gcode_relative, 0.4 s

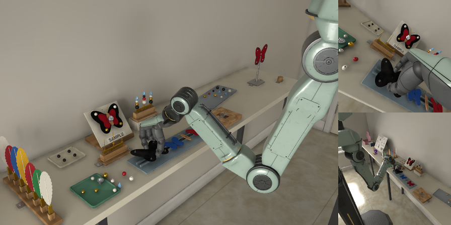R 536 178 46, 0 1 -100, 100 2 0, 24, tips 20 25 149, 20 85 150, 8 53 77, -13 50 69. Base. Camera -185 848 694, 62 -65 -45, -71 -70 3

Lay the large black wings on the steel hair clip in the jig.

G91 G1 X0.4 Y0.2 Z33.0 A0.0 B0.0 C0.0 S9.6
M100 (ring) -1.0 2.0 -0.5
